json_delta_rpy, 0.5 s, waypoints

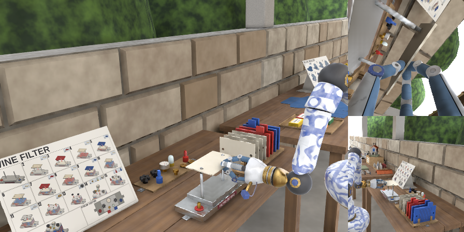R 465 401 144, 100 0 -2, 2 0 100, 0, tips 0 -10 146, 6 5 145, -5 5 145. Base. Camera -88 1308 630, 62 -73 -28, -77 -64 -5

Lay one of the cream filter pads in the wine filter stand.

{"arm": {"position": {"x": 1.7, "y": 0.8, "z": -48.9}, "rotation": {"roll": 0.0, "pitch": 6.6, "yaw": -0.1}, "grip": 0.04, "thumb": {"thumb_x": 0.0, "thumb_y": 16.4, "thumb_z": -9.2}, "index": {"index_x": -16.8, "index_y": -11.0, "index_z": -11.9}, "middle": {"middle_x": 16.5, "middle_y": -11.5, "middle_z": -12.6}}, "base": {"forward": 0.0, "left": 0.1, "turn_left": 0.0}}
